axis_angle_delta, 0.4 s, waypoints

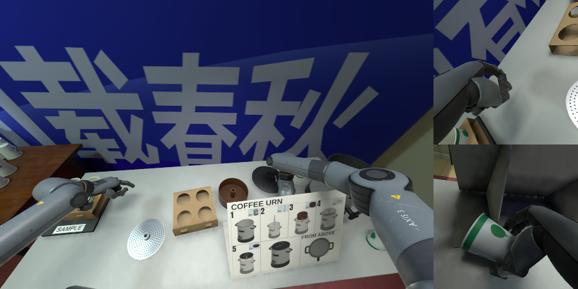R 502 -299 35, -10 -32 -94, -95 32 -1, 62, tips 17 7 124, 27 86 125, 6 85 125, -13 40 66. L 402 464 132, -1 0 -100, -97 23 1, 0, tips 35 -77 95, 30 -110 121, 6 -40 65, -13 -38 60. Base. Camera 134 10 708, 75 9 -66, 12 -99 0

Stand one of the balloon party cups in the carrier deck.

right position: 0.0 0.0 0.0; rotation: 0.00 0.20 0.98 0.8; gripper: 5.1; thumb: 0.0 0.5 0.0; index: 0.0 -0.6 0.0; middle: 0.0 -0.6 0.0; ring: 0.0 0.0 -0.2
left position: 0.1 0.0 0.0; thumb: 0.0 -0.1 0.0; index: 0.0 0.0 0.0; middle: 0.0 0.0 0.0; ring: 0.0 0.0 -0.1
base: 0.0 0.0 0.0
